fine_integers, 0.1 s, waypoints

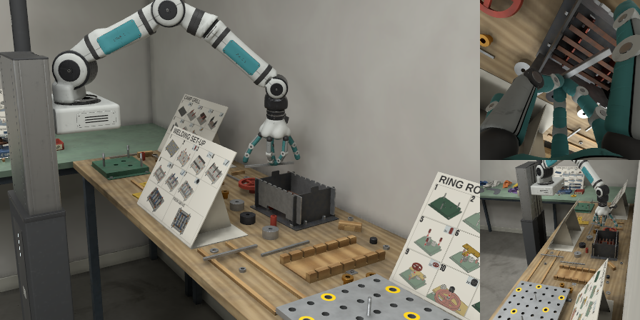R 608 -326 169, 3 7 -100, -34 -94 -8, 0, tips 0 -5 143, 92 -30 144, 6 7 145, -6 7 145, -89 -29 145. Base. Camera -389 -1731 654, 50 82 -27, 85 -52 1
60768,-32628,16876,-30161,5358,-241,0,0,-505,14316,9159,-3001,14445,568,717,14489,-554,716,14493,-8917,-2928,14490,0,0,0

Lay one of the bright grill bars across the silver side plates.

61908,-33704,16806,-30345,3888,-243,630,0,1257,12973,9123,-2998,14462,-610,-848,13132,602,-847,13128,-8885,-2909,14506,-10,23,1
